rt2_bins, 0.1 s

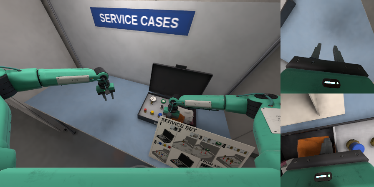R 492 -219 28, -28 10 -96, 37 93 0, 0. L 600 232 191, 0 0 -100, -29 96 0, 41. Base. Head 0 46. Camera 138 0 719, 69 0 -72, 0 -100 0

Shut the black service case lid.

0 128 125 136 127 125 128 223 128 128 128 128 128 128 160 128 128 128 128 128
